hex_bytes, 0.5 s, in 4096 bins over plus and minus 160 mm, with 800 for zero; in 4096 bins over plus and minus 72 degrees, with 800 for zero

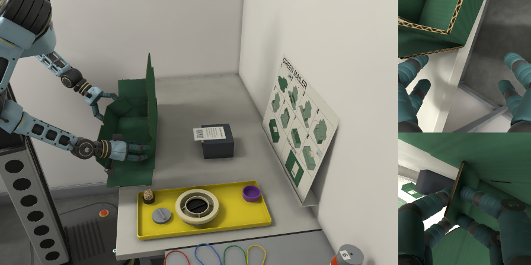R -207 786 976, 79 42 44, -59 32 74, 0, tips 19 -11 129, 19 2 127, -19 -3 126, -19 -15 131. L -386 815 1292, 75 61 -25, -65 64 -41, 84, tips 19 52 131, 19 -49 132, -19 -51 131, -19 51 131. Base. Camera 1615, -1 59 81, 100 1 0

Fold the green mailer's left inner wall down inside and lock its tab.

8017FE805800800800FFF800800800800800800800800800800800800A1B6807DC8279306C45798007A87F980080C7F88008497FA8007B77FA800800800
